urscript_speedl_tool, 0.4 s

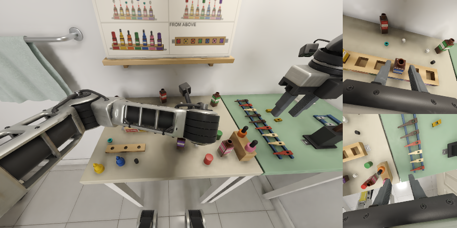R 318 220 229, 0 100 0, 100 0 0, 42. L 52 308 301, -3 64 76, 100 0 4, 42. Base. Head 0 45. Camera 392, 0 71 71, 100 0 0

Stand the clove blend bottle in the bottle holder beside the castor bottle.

speedl(in_tool([0.000, 0.000, 0.000, 0.00, 0.00, 0.00]), a=5) # right
rq_move(158) # right
speedl(in_tool([0.113, -0.076, 0.038, -0.15, 0.06, 0.12]), a=5) # left
rq_move(180) # left
set_base([0.000, 0.000, 0.000])
set_head([0.00, 0.00])
